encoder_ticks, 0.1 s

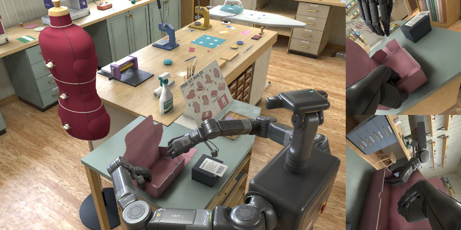R joints 67 30 -66 107 49 -54 -10, 525 11 978, 53 5 -85, 22 96 19, 0, tips 15 40 124, 21 50 125, 4 53 125, -12 52 122, -27 53 109. L joints 78 35 -84 62 117 -68 -65, 553 170 872, -8 -1 -100, -11 99 0, 3, tips 14 -39 123, 19 -58 125, 4 -57 124, -12 -56 120, -28 -54 109. Torso joints 294. Base. Camera -193 717 1920, 58 -57 -58, -71 -70 -2
2810,2388,1296,3263,2603,1433,1929,0,15,40,124,21,50,125,4,53,125,-12,52,122,-27,53,109,2939,2444,1090,2748,3374,1276,1310,3,14,-39,123,19,-58,125,4,-57,124,-12,-56,120,-28,-54,109,294,0,0,2048

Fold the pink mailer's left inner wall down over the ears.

2762,2275,1317,3312,2395,1281,2210,0,20,75,105,19,32,116,4,43,120,-12,51,122,-27,53,109,2938,2444,1090,2748,3372,1278,1310,0,18,-71,105,20,-40,118,5,-50,121,-12,-51,118,-27,-54,109,294,0,0,2048
